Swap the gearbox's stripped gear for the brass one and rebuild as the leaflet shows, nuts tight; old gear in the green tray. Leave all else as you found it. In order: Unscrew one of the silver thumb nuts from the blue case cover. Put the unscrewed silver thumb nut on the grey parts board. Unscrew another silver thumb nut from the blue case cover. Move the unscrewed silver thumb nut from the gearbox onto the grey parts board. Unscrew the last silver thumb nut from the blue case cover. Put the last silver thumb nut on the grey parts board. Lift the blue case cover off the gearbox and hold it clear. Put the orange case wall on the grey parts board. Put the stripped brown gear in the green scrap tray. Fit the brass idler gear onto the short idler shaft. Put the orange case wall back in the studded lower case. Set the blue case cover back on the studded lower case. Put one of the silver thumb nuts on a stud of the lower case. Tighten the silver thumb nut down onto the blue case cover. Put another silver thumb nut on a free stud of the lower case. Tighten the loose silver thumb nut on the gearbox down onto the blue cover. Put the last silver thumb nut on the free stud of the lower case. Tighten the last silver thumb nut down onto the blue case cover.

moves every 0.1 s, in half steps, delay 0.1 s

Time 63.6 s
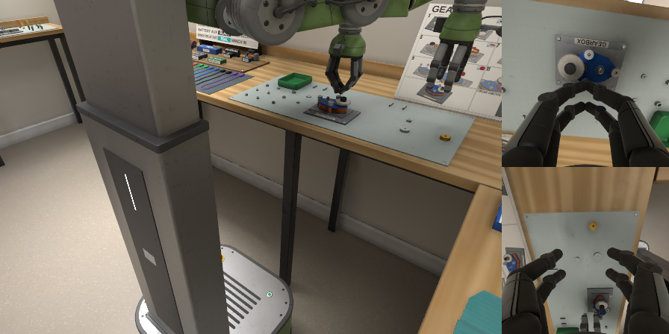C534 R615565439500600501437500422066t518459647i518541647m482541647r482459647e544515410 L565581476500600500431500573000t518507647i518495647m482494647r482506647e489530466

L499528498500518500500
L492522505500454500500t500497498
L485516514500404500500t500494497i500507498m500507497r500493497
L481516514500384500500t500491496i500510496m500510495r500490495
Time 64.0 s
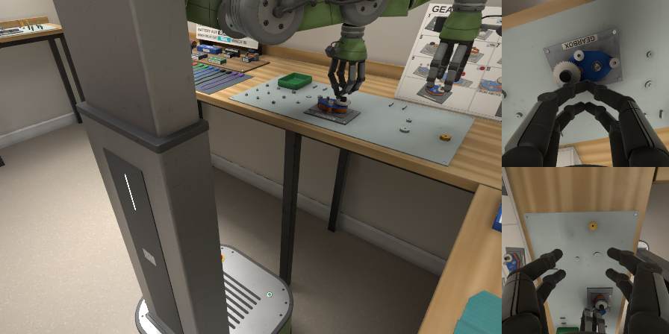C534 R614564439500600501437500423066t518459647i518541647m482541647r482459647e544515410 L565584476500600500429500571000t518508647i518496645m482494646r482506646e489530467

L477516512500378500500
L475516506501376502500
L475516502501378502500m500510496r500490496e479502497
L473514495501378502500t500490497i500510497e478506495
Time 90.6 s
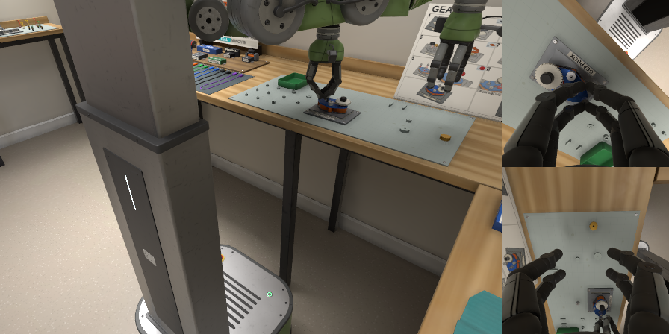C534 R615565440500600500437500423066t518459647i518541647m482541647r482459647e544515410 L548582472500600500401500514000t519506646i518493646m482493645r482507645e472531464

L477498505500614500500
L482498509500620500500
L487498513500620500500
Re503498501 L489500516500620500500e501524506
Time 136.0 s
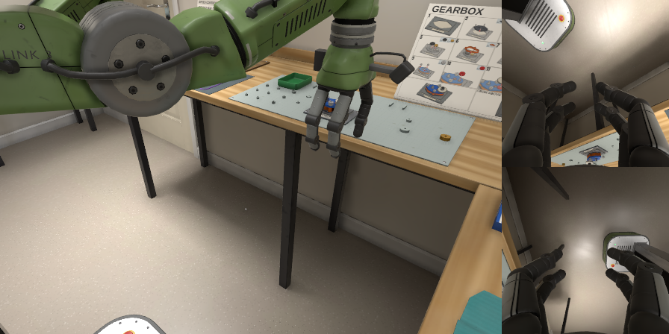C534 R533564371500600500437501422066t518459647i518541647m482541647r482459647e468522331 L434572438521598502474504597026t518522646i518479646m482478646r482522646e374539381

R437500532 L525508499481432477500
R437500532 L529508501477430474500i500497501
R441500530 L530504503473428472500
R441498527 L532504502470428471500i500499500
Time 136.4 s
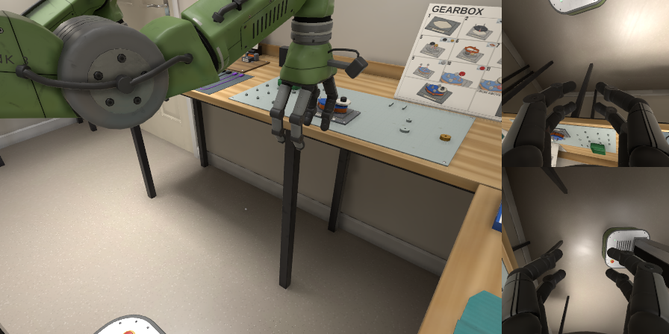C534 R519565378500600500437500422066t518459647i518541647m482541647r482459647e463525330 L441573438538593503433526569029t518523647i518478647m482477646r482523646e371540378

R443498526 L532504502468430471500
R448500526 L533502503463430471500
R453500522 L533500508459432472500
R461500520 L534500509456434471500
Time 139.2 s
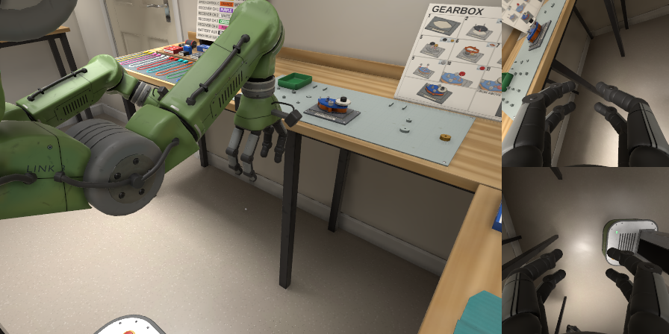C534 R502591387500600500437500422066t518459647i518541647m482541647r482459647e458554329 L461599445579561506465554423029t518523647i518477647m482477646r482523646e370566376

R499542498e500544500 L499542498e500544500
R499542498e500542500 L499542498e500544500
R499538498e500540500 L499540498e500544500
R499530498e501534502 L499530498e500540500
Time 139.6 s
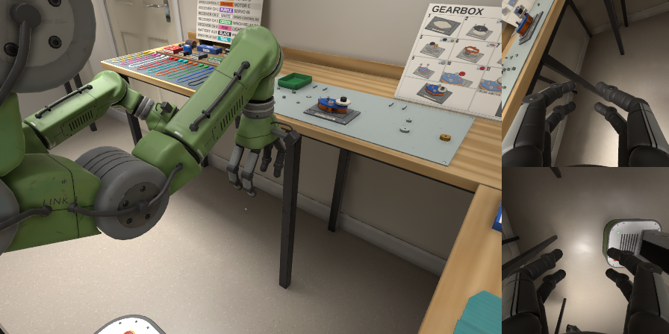C534 R502600387500600500437500422066t518459647i518541647m482541647r482459647e458564329 L461608445579561506465554423029t518523647i518477647m482477646r482523646e370576376

R499518498e501522502 L499516498e500528500
L499506498
hold
hold
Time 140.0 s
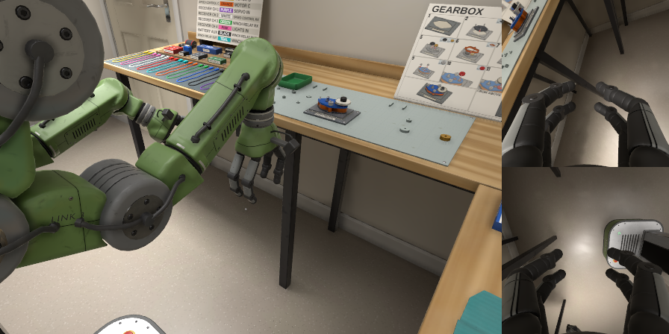C534 R502602387500600500437500422066t518459647i518541647m482541647r482459647e458566329 L461611445579561506465554423029t518523647i518477647m482477646r482523646e370579376

hold
hold
R499502498e500502500 Le500502500
R499510498e500510500 L499508498e500510500
R499520498e500520500 L499520498e500520500
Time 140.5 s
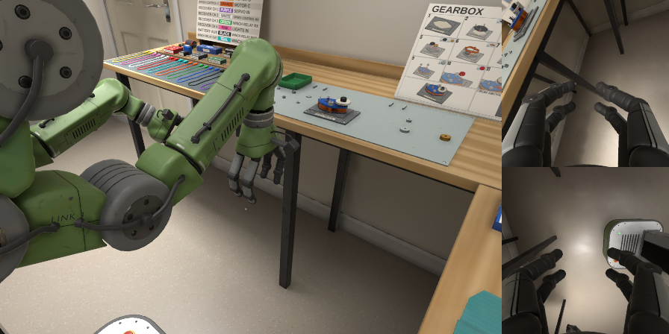C534 R502604387500600500437500422066t518459647i518541647m482541647r482459647e458567329 L461611445579561506465554423029t518523647i518477647m482477646r482523646e370580376

R500520500e500522500 L499520498e500522500
L499510498
R499500498
hold
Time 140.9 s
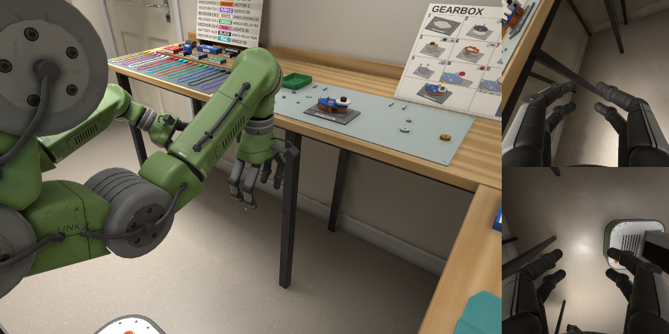C534 R503606387500600500437500422066t518459647i518541647m482541647r482459647e458570329 L461614445579561506465554423029t518523647i518477647m482477646r482523646e370583376

hold
hold
R503502505 L505508504496496498500
R509506511 L511516507490492495500
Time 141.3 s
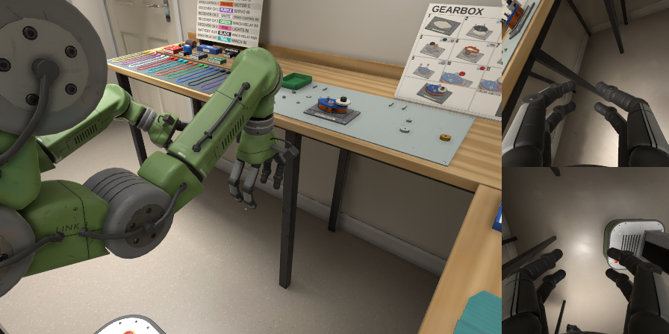C534 R503606387500600500437500422066t518459647i518541647m482541647r482459647e459570330 L462615445580560506466553422029t518523647i518477647m482477646r482523646e371583376

R511508514 L515524509486488492500
R515508517 L516528511483486492500
R516510518 L519528512480484491500
R514510519 L521532511478484490500
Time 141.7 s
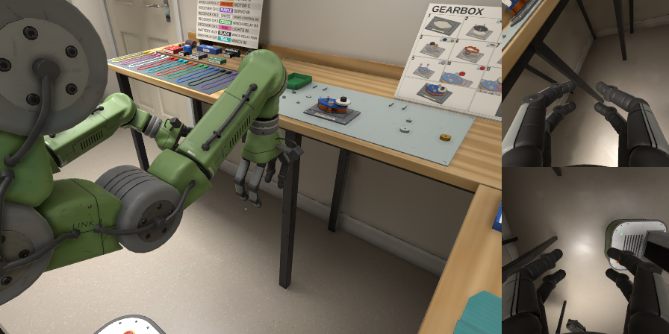C534 R506609391500600500437500422066t518459647i518541647m482541647r482459647e462571334 L466621448582556507477544413029t518523647i518477647m482477646r482523646e372585379

R515510521e514502519 L522534512476484489500
R518510522e514498519 L523536514476484489500
R518510522e513494518 L522536517476484489500
R517510520e512494516 L521536515476484489500
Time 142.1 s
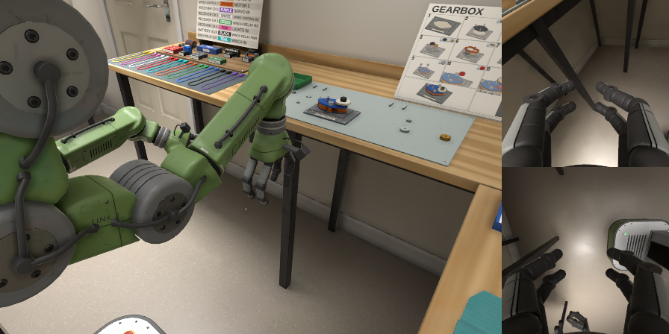C534 R510611396500600500437500422066t518459647i518541647m482541647r482459647e465571338 L471628451586550507491529405029t518523647i518477647m482477646r482523646e375588383

R516510518 L520536513476484489500
R513508518 L520536513476486489500
R512506516 L519532512476488489500
R510506513 L516530511479490489500
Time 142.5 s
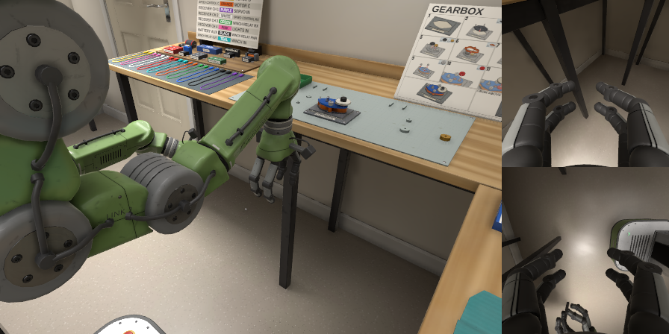C534 R513613400500600500437500422066t518459647i518541647m482541647r482459647e468571341 L476636454589544507503511401029t518523647i518477647m482477646r482523646e378590387

L514524510483492492500
L511520510485492495500
L505510504
L502502499497498499500
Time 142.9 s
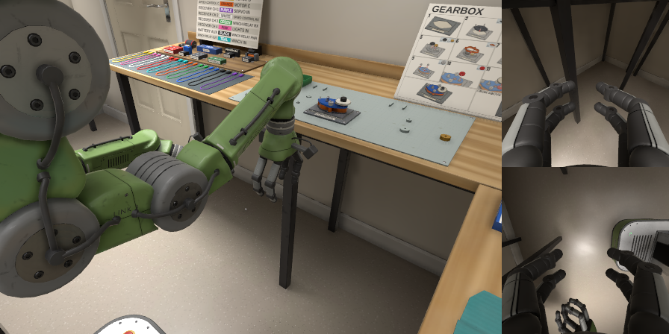C534 R514614401500600500437500422066t518459647i518541647m482541647r482459647e468571342 L478641456591541507508500400029t518523647i518477647m482477646r482523646e380591390

hold
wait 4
L502498499
hold
hold
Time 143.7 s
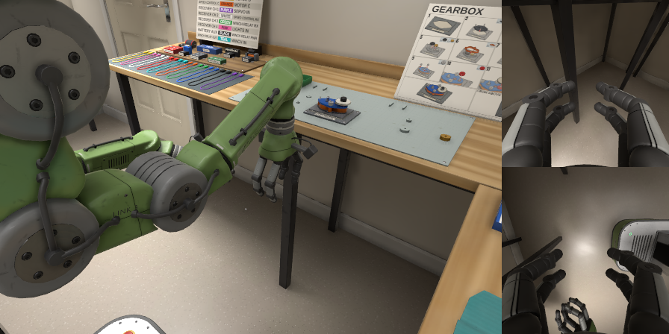C534 R514614401500600500437500422066t518459647i518541647m482541647r482459647e468571342 L479640456591541508508500400029t518523647i518477647m482477646r482523646e380591391

L499500498
hold
R499500498 L499500498
R499506498 L499504498
R500512500e501514502 L499512498e502508503
R500518500e501522502 L499518498e501518502
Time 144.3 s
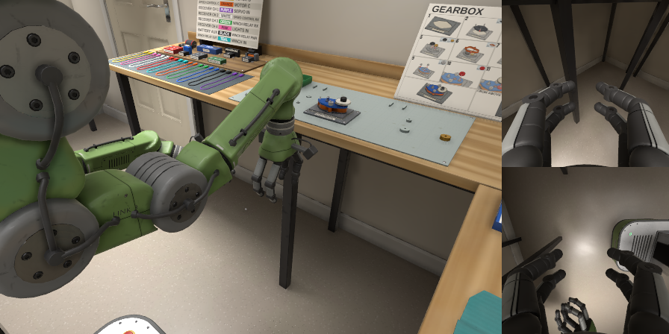C534 R514615401500600500437500422066t518459647i518541647m482541647r482459647e468573342 L479641456591541508508500400029t518523647i518477647m482477646r482523646e380592391

R499524498e501526502 L499524498e501526502
R499530498e500532500 L499530498e501532502
R499536498e501536502 L498538501e501536502
R499542498e500542500 L498542501e502540503
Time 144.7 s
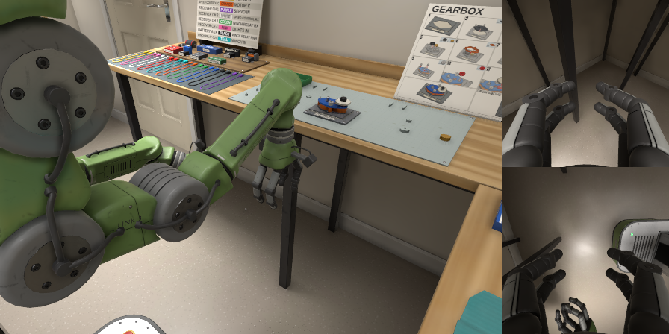C534 R514621401500600500437500422066t518459647i518541647m482541647r482459647e468579342 L479648456591541507508500400029t518523647i518477647m482477646r482523646e380598391

R499548498e500546500 L499548498e502542503
R499548498e500546500 L499548498e501544502
R498542501e501544502 L499544498e501546502
R498542501e501544502 L499542498e500546500
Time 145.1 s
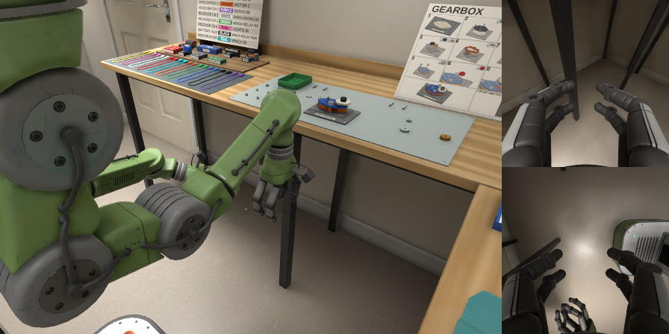C534 R514630401500600500437500422066t518459647i518541647m482541647r482459647e468587342 L479657456591541507508500400029t518523647i518477647m482477646r482523646e381605391

R499544498e501546502 L499544498e501546502
R499546498e500546500 L500544500e501546502
R499544498e501546502 L500542500e501546502
R499542498e501544502 L499542498e500544500
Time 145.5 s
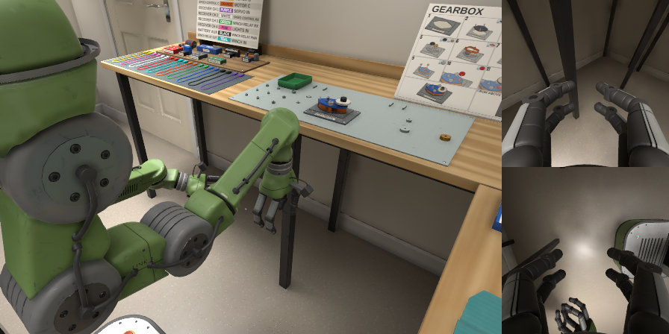C534 R514640401500600500437500422066t518459647i518541647m482541647r482459647e468597342 L479667456591541508508500400029t518523647i518477647m482477646r482523646e381615391

R499542498e501544502 L499542498e501544502
R499542498e501544502 L499544498e501544502
R500540500e501542502 L499542498e501544502
R500542500e501542502 L500542500e501544502
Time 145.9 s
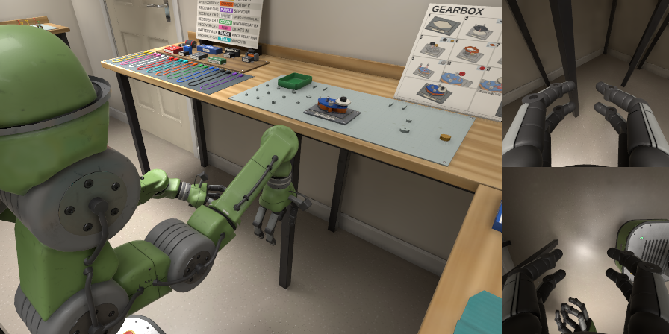C534 R514651401500600500437500422066t518459647i518541647m482541647r482459647e468609342 L479678456591541508508500400029t518523647i518477647m482477646r482523646e381627391

R499540498e501542502 L500540500e501544502
R499544498e500544500 L499542498e501544502
R499540498e501542502 L499540498e500542500
R499540498e501542502 L497540499e501542502
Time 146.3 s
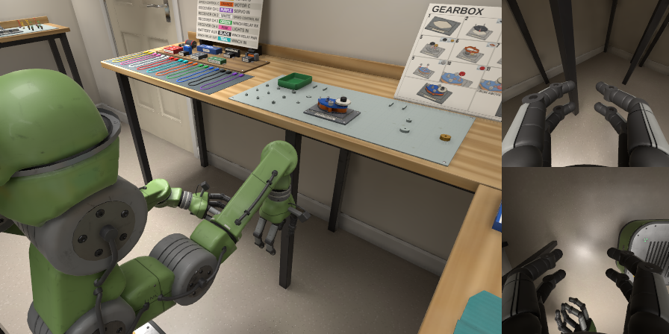C534 R514660401500600500437500422066t518459647i518541647m482541647r482459647e468618342 L479687456591541507508500400029t518523647i518477647m482477646r482523646e381637391

R500538500e501542502 L498538501e501542502
R500542500e501542502 L500542500e501542502
R497542499e500542500 L500540500e501542502
R497540499e500542500 L499540498e500542500
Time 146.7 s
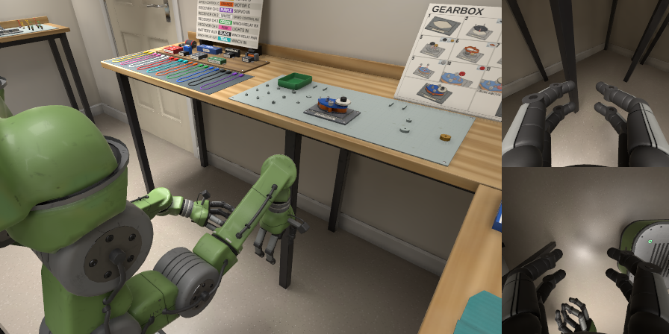C534 R514668401500600500437500422066t518459647i518541647m482541647r482459647e468625342 L479695456591541508508500400029t518523647i518477647m482477646r482523646e381643391

R499540498e501542502 L499540498e501542502
R499540498e501542502 L499540498e501542502
R499542498e500542500 L500542500e501542502
R500540500e501542502 L500540500e501542502
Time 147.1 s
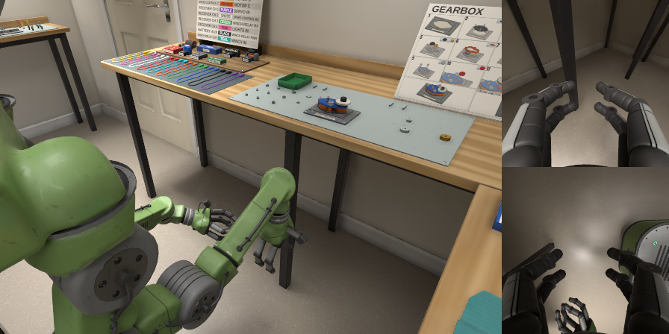C534 R514678401500600500437500422066t518459647i518541647m482541647r482459647e468636342 L479705456591541508508500400029t518523647i518477647m482477646r482523646e381655391

R500540500e501542502 L500540500e501542502
R500540500e501542502 L499540498e501542502
R499538498e500540500 L499538498e500542500
R499538498e500540500 L500538500e500540500
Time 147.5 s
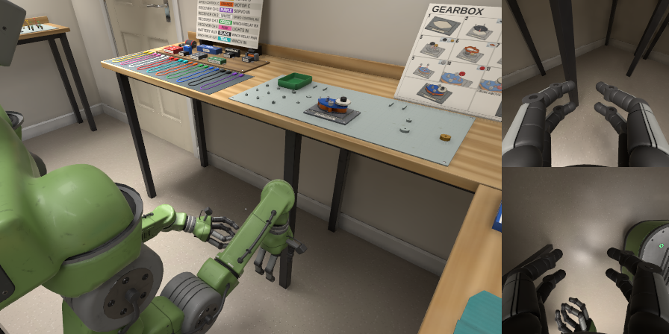C534 R514687401500600500437500422066t518459647i518541647m482541647r482459647e468645342 L479714456591541507508500400029t518523647i518477647m482477646r482523646e381664391

R499538498e500540500 L500538500e501540502
R500540500e501542502 L499540498e501540502
R500538500e501540502 L499538498e500540500
R499538498e500538500 L500538500e500540500
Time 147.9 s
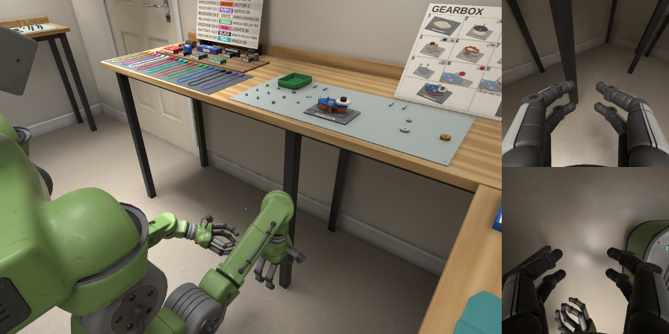C534 R514696401500600500437500422066t518459647i518541647m482541647r482459647e468654342 L479723456591541507508500400029t518523647i518477647m482477646r482523646e381672391

R499538498e500538500 L500536500e501540502
R500538500e500540500 L500538500e501540502
R500538500e501540502 L499538498e500540500
R499538498e500540500 L499538498e500540500
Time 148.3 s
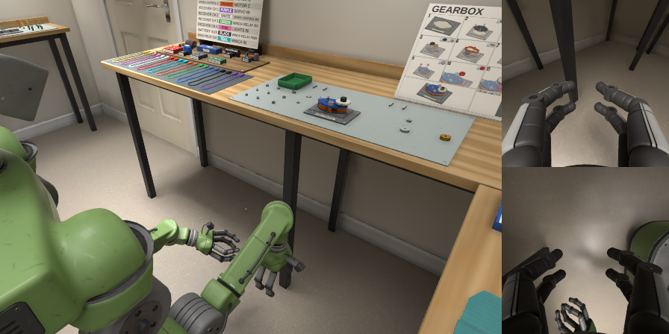C534 R514703401500600500437500422066t518459647i518541647m482541647r482459647e468660342 L479730456591541508508500400029t518523647i518477647m482477646r482523646e381679391

R499536498e500538500 L500536500e500538500
R500530500e501534502 L500530500e500536500
R500524500e501530502 L500524500e499534498
R499518498e501522502 L499518498e500524500
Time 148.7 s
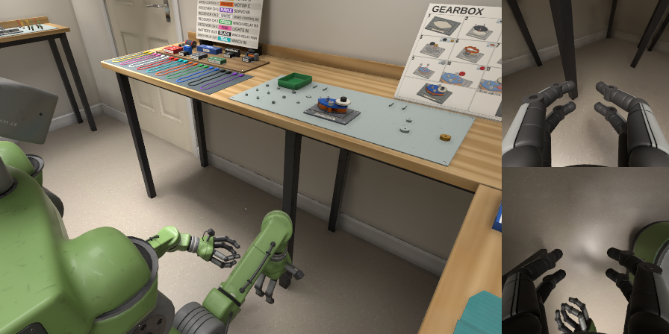C534 R514712401500600501437500422066t518459647i518541647m482541647r482459647e468670342 L479738456591541508508500400029t518523647i518477647m482477646r482523646e380689391

R499510498e500512500 L499510498e500514500
R500504500
hold
L500500500
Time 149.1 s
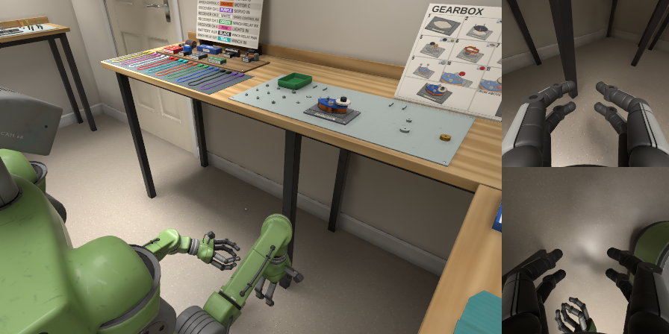C534 R514714401500600500437500422066t518459647i518541647m482541647r482459647e468671342 L479740456591541508508500400029t518523647i518477647m482477646r482523646e380691391

hold
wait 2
B502503498
B504510495
B506517491
